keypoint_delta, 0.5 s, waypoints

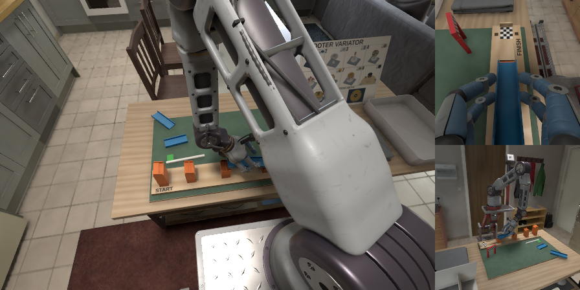R 128 627 372, 63 77 9, 14 0 -99, 34, tips 18 -25 147, 18 25 147, -18 27 147, -18 -27 147. Base. Head -8 55. Camera 736, 0 82 57, 100 0 0

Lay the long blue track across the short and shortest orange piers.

R497511499501498506503499497t500500500i500500500m500484495r500517495
